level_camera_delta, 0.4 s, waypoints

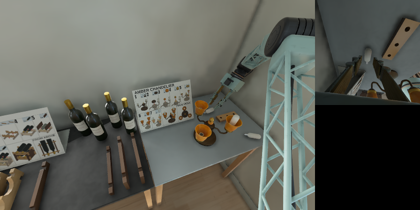R 445 702 740, -45 87 -22, 42 -1 -91, 48. Base. Camera 780, 0 69 72, 100 0 0

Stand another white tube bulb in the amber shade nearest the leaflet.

R499546499500496501500 B500500500
